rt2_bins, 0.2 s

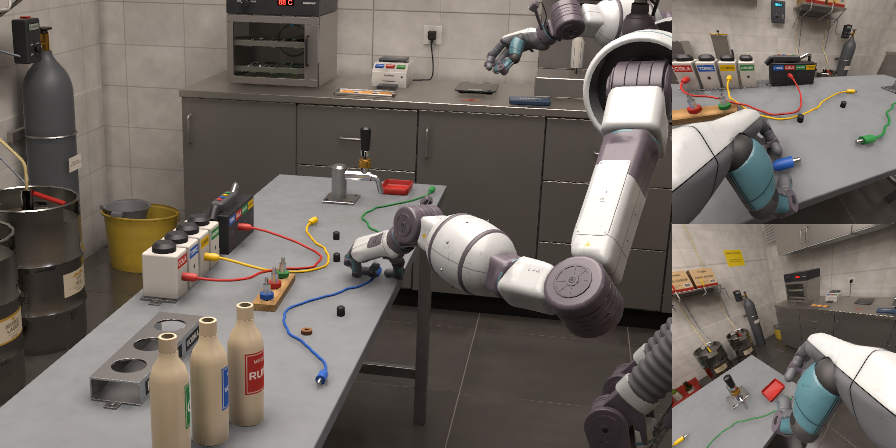R 590 -427 1187, 49 42 -76, 66 -75 1, 14, tips 24 34 133, 26 82 135, 9 54 93. L 609 267 800, 12 -53 -84, -97 -22 0, 20, tips 24 -30 133, 25 -87 135, 9 -54 93. Base. Camera -308 2312 1586, 43 -86 -28, -89 -45 1

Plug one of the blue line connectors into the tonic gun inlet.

0 128 128 128 128 128 128 225 128 128 128 128 128 128 128 128 128 128 128 129 125 127 128 226 128 125 128 128 130 128 128 128 128 128 128 128
